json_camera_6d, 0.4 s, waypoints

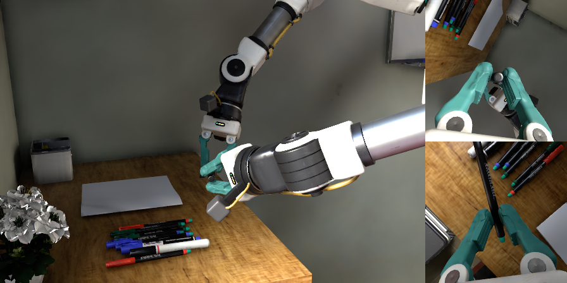R -1 45 905, -25 95 -21, -96 -21 17, 7. L 0 57 737, -60 16 79, -36 -93 -8, 10. Camera 389, -2 -97 -26
{"right": {"position": [-0.001, 0.045, 0.905], "rotation": [-0.115, -0.245, -0.963, -0.963, -0.212, 0.169], "gripper": 0.007}, "left": {"position": [0.000, 0.057, 0.737], "rotation": [-0.719, 0.330, -0.612, -0.357, -0.930, -0.082], "gripper": 0.010}}

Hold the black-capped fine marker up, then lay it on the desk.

{"right": {"position": [0.001, 0.035, 0.888], "rotation": [0.051, -0.252, -0.966, -0.978, -0.209, 0.003], "gripper": 0.000}, "left": {"position": [0.000, 0.057, 0.737], "rotation": [-0.719, 0.330, -0.612, -0.357, -0.930, -0.083], "gripper": 0.000}}
